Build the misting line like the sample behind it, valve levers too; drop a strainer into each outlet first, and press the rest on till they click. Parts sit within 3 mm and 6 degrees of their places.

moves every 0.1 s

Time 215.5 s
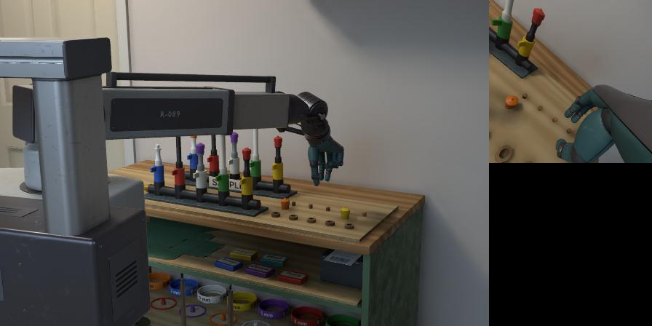C513 R551606663501600500546500589037t515521622i523573623m507573622r492531578l482533570e523553620

R537529489
R529525492
R519521495
R509511498
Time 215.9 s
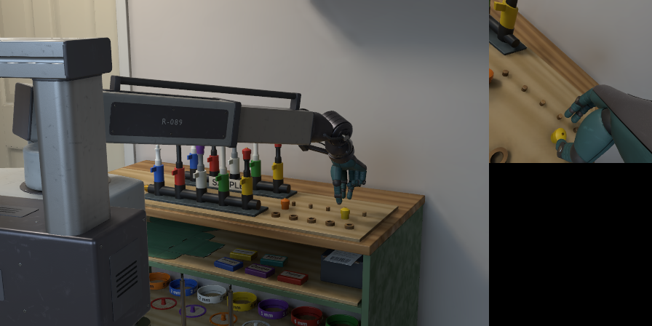C513 R564617659501600500547500589037t515521622i523573623m507573622r492531578l482533570e535563618

R502504500
hold
hold
hold
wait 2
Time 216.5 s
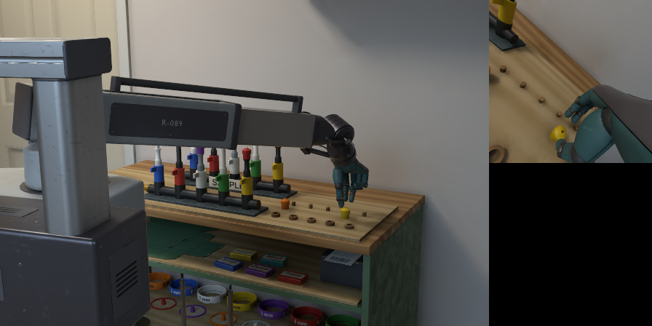C513 R565618659501600500547500588037t515521622i523573623m507573622r492531578l482533570e535563618

hold
hold
R500507500t500503500i500498500m500498500
R500513500t500504500i500496500m500496500
R501514500t500504500
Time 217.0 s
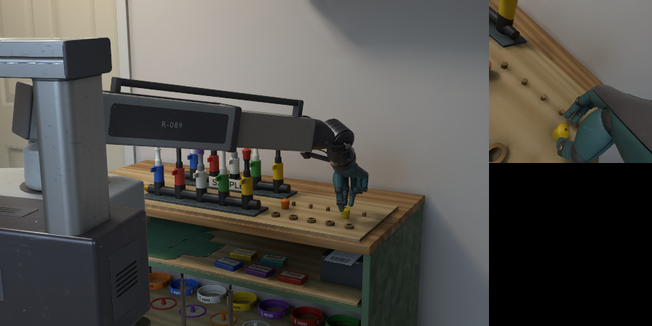C513 R565621659501600500547500589031t515524622i523570623m507570622r492531578l482533570e535566618

R501511500t500504500i500496500m500496500
R500507501i500496500m500496500
Rt500503500i500496500
Rt500503500i500496500m500496500
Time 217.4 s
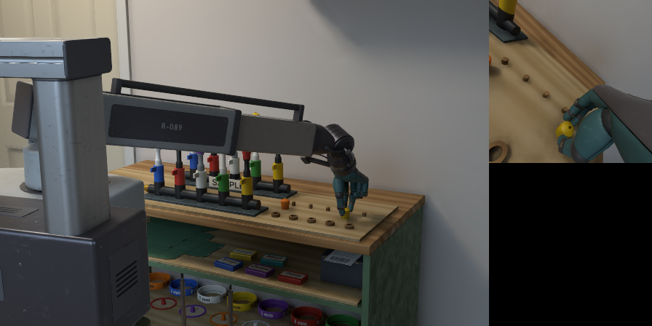C513 R565624659501600500547500588023t515528622i523566623m506566622r492531578l482533570e535569618

Rt500503501i500496500m500496501
Rt500504501i500496500
Rt500499500i500495499m500501500
Rt501507497i500497499m500496498
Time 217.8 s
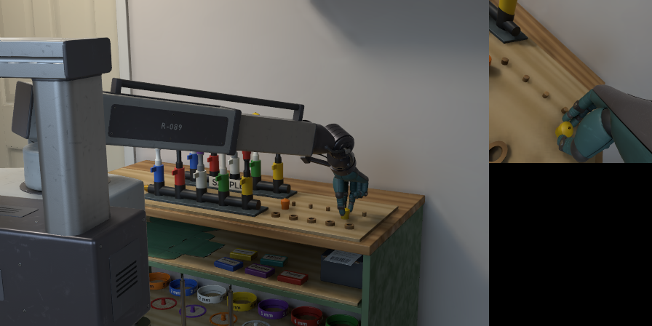C513 R565624659501600500547500588021t515528623i524562623m507564623r492531578l482533570e535568618

Rt502520492i499492498m499490496r500499496l501499498
Rt503525490i498490497m499488495l502499496
Ri498489497r500499496
Ri498488497m500488495r500499496l502500496
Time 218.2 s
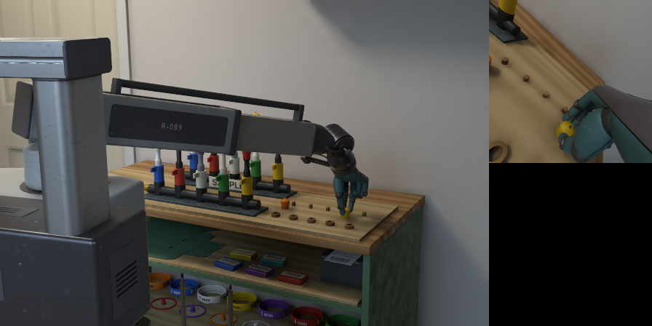C513 R565624659501600500547500588017t515531621i524563623m506563623r492530574l483531566e535569618

Rr500499496l501499496
Rr500499496l501499496
Rr500499496l501499496
R500499500t502523491i498487497m499487495r500499496l501500496
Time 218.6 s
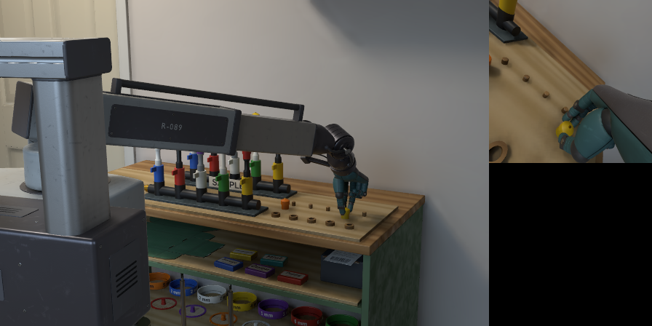C513 R565624659501600500547500588017t515531621i524562623m507563623r492529570l484530561e535568618

R500496500t502524490r500499496
R499492501m499487494r500499496l500500498
R496485502t503525490r500500496l500500498
R490477504
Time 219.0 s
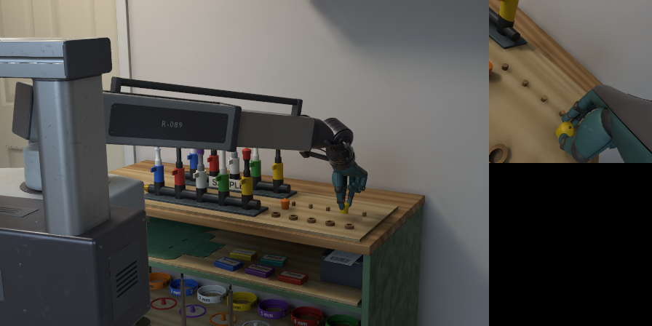C513 R563619660501600500547500588016t514531622i524561623m507563623r492528566l483530557e535565618

R480469508
R470464511t504525489r500501497
R464464513
R462466514t505528488i497487496m499486494
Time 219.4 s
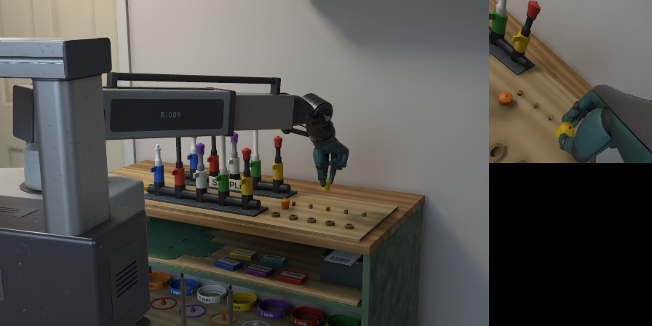C513 R550603664501600500547499588016t514531621i524561623m507563623r492529564l483531556e523553620

R461467515t505531485i497485495m499484492
R459468515
R459469515
R459470515t505530486
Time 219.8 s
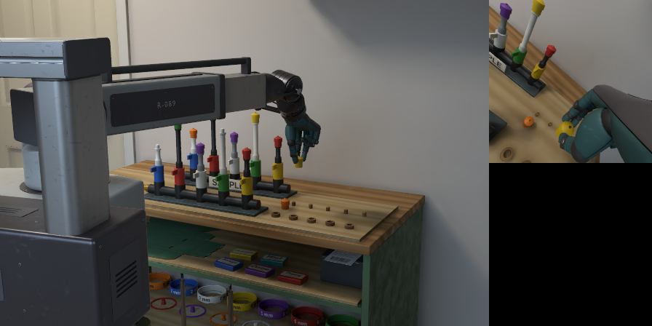C513 R532589670502600500547499588016t515531621i524562623m507563623r492529564l483531556e507541624

R458471515
R457472516500500501500
R457473516
R457474516
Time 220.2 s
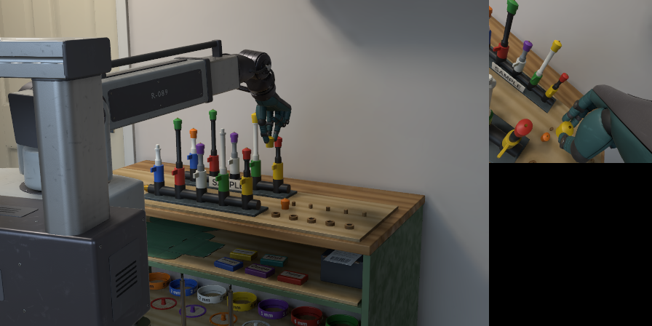C513 R513577676501600500547499588016t515531621i524562623m507563622r492529564l483531556e491530629

R457474516
R456476517
R456478517
R457481516
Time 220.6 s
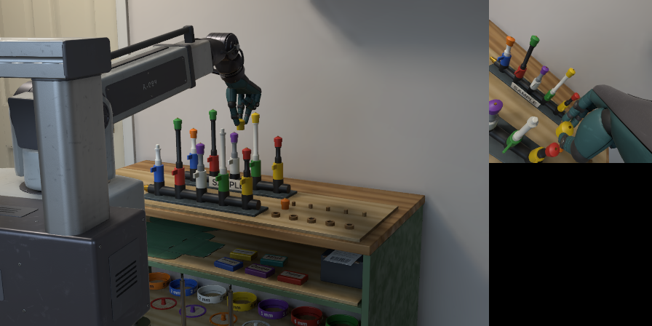C513 R494567682501600500547499588016t515531621i524562623m507563622r492529564l483531556e475522633

R464489513
R473498510
R486502506
hold
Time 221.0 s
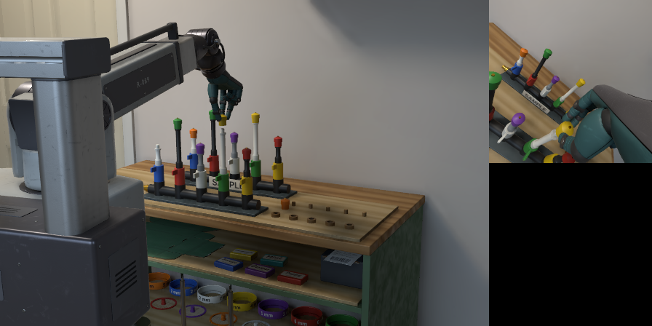C513 R484565685501600500547499588016t515531621i524562623m507563622r492529564l483531556e465520636

hold
hold
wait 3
R502501500
hold
